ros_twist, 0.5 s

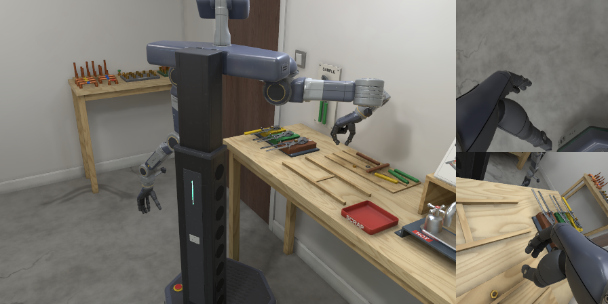R 374 -382 960, 0 0 -100, -15 99 0, 20, tips 16 30 124, 23 65 125, 6 65 125, -10 40 66, -21 39 59. L 107 468 496, -9 -47 -88, -15 -87 48, 96, tips 15 12 123, 21 -106 124, 4 -106 125, -13 -107 122, -28 -104 102. Base. Camera -1203 -769 1612, 78 47 -41, 52 -86 0

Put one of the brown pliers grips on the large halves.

right_twist: {linear: {x: 0.012, y: -0.232, z: -0.026}, angular: {x: 0.00, y: 0.00, z: -1.09}}
right_gripper: {position: 0.024}
right_thumb: {thumb_x: -0.003, thumb_y: -0.017, thumb_z: 0.005}
right_index: {index_x: 0.002, index_y: 0.012, index_z: 0.003}
right_middle: {middle_x: 0.000, middle_y: 0.009, middle_z: 0.003}
right_ring: {ring_x: 0.000, ring_y: 0.000, ring_z: 0.003}
right_little: {little_x: 0.000, little_y: 0.000, little_z: 0.000}
left_twist: {linear: {x: 0.000, y: 0.000, z: 0.000}, angular: {x: 0.00, y: 0.00, z: 0.00}}
left_gripper: {position: 0.096}
left_thumb: {thumb_x: 0.000, thumb_y: 0.000, thumb_z: 0.000}
left_index: {index_x: 0.000, index_y: 0.000, index_z: 0.000}
left_middle: {middle_x: 0.000, middle_y: 0.000, middle_z: 0.000}
left_ring: {ring_x: 0.000, ring_y: 0.000, ring_z: 0.000}
left_little: {little_x: 0.000, little_y: 0.000, little_z: 0.000}
cmd_vel: {linear: {x: 0.000, y: 0.000}, angular: {z: 0.000}}
